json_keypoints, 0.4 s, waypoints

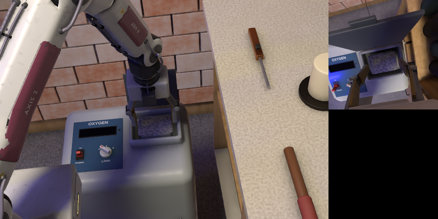R 313 434 716, 1 8 -100, 100 -3 1, 94. Camera 357 -387 1704, -1 65 -76, 99 -8 -8
{"arm": {"points": [312.2, 423.9, 835.2, 256.3, 435.4, 715.3, 369.9, 432.4, 715.9]}}

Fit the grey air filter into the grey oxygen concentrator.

{"arm": {"points": [312.1, 424.2, 926.6, 256.2, 435.4, 806.7, 369.8, 432.3, 807.3]}}
